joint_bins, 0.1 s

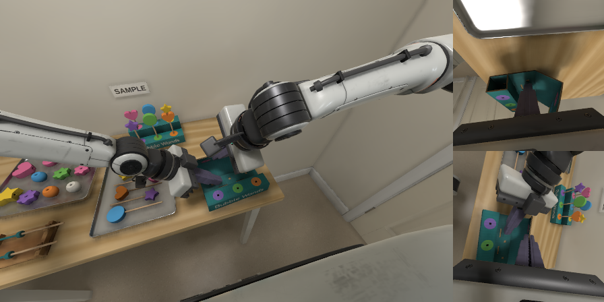R joints 108 41 -103 134 66 -67 1, 430 -64 113, 51 26 -82, 83 10 55, 2. L joints 114 20 -135 114 106 -8 173, 405 -55 19, 9 -65 -75, 99 14 1, 0. Torso joints 337. Base. Camera 144 -18 445, 65 -17 -74, -25 -97 0

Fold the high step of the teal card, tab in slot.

122 128 124 131 110 128 134 0 128 128 128 128 128 128 128 0 128 128 128 128
